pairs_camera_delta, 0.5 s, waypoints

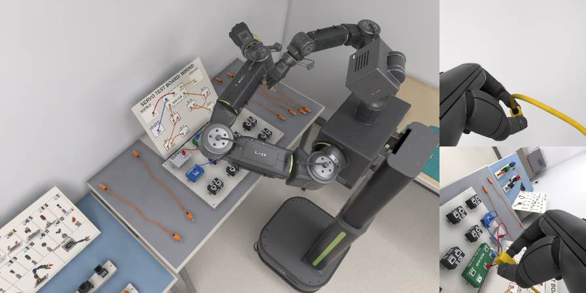R 207 -246 1286, -29 40 87, -64 59 -49, 2, tips 13 29 104, 14 48 105, 5 38 53, -9 36 47, -18 35 43. L 71 -393 1107, -13 -26 96, 47 83 29, 1, tips 13 -30 104, 13 -49 106, 5 -38 53, -9 -36 47, -18 -35 42. Base. Camera 2067, -2 -55 -84

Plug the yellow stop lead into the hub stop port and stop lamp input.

R: position x=-33 y=+42 z=+12 rotation rx=+4.6 ry=+2.9 rz=-0.5 grip=-1 thumb thumb_x=+2 thumb_y=+19 thumb_z=-8 index index_x=+3 index_y=-19 index_z=-9 middle middle_x=+0 middle_y=-1 middle_z=+1 ring ring_x=+1 ring_y=-1 ring_z=+0 little little_x=+1 little_y=-1 little_z=+1 | L: position x=-13 y=-23 z=-60 rotation rx=+8.5 ry=-7.6 rz=-2.2 grip=-1 thumb thumb_x=+2 thumb_y=-20 thumb_z=-8 index index_x=+3 index_y=+20 index_z=-9 middle middle_x=+0 middle_y=+0 middle_z=+0 ring ring_x=+0 ring_y=+0 ring_z=+0 little little_x=+0 little_y=+0 little_z=+0 | base forward=+0 left=+0 turn_left=+0.0
